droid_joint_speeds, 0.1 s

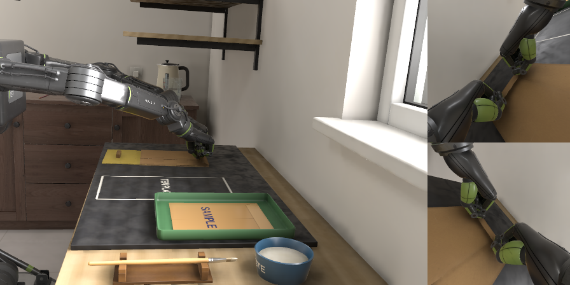R joints 88 21 -109 64 73 -28 34, 679 -67 16, 16 8 -98, 88 43 18, 0, tips 34 66 101, 21 42 64, 5 40 64, -10 38 59, -22 37 55. L joints 81 19 -95 59 73 -33 19, 682 52 15, 15 -9 -99, -85 49 -17, 0, tips 35 -68 99, 20 -42 63, 5 -40 64, -10 -38 59, -22 -37 55. Torso joints 317. Base. Camera 472 -1478 413, 17 96 -22, 99 -16 6

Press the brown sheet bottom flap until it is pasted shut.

[-0.04, -0.02, 0.00, -0.04, -0.02, 0.03, -0.01, 1.00, 0.000, 0.000, 0.000, 0.000, 0.000, 0.000, 0.000, 0.000, 0.000, 0.000, 0.000, 0.000, 0.000, 0.000, 0.000, -0.04, 0.01, 0.00, -0.02, 0.00, 0.03, -0.03, 1.00, 0.000, 0.010, 0.003, 0.000, 0.000, 0.000, 0.000, 0.000, 0.000, 0.000, 0.000, 0.000, 0.000, 0.000, 0.000, 0.000, 0.000, 0.000, 0.00]
